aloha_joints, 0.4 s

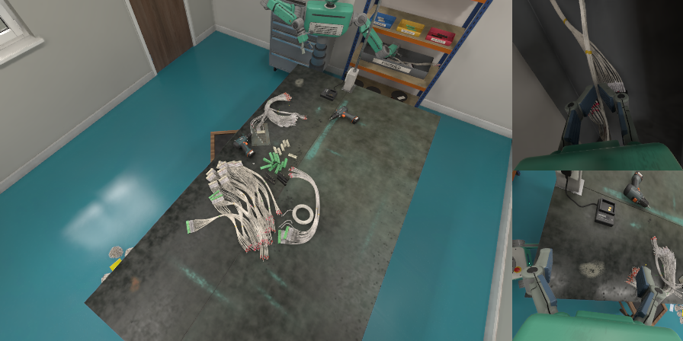R joints 135 43 55 117 -69 -37 -5, 504 -133 1053, 37 51 -77, 90 -41 17, 116. L joints 28 46 -30 78 -54 42 91, -267 807 607, -51 28 -81, 70 -41 -58, 5. Torso joints 248. Base. Camera 2518 -192 2312, -53 -10 -84, -18 98 -1
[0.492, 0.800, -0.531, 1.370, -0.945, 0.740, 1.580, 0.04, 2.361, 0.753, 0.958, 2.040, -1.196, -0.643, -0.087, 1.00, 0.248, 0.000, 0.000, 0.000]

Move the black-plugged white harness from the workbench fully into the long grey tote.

[0.367, 0.866, -0.400, 1.229, -0.972, 0.842, 1.584, 0.00, 2.360, 0.753, 0.958, 2.039, -1.197, -0.643, -0.087, 1.00, 0.248, 0.000, 0.000, 0.000]
